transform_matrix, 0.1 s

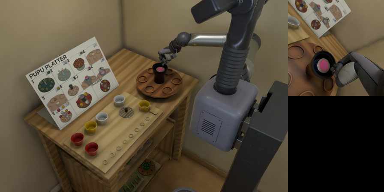R 487 -350 152, 0 0 -100, 100 0 0, 0, tips 18 37 68, 14 41 105, 5 36 62, -8 34 56. Base. Camera -109 624 975, 44 -59 -68, -80 -60 0
matrix: -0.002 1.000 -0.002 0.487 1.000 0.002 0.003 -0.350 0.003 -0.002 -1.000 0.152; gripper: 0.000; thumb: 0.018 0.037 0.068; index: 0.014 0.041 0.105; middle: 0.005 0.036 0.062; ring: -0.008 0.034 0.056
base: 0.000 0.000 0.000

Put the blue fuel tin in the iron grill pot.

matrix: -0.001 1.000 -0.002 0.486 1.000 0.001 0.003 -0.356 0.003 -0.002 -1.000 0.140; ring: -0.008 0.034 0.055
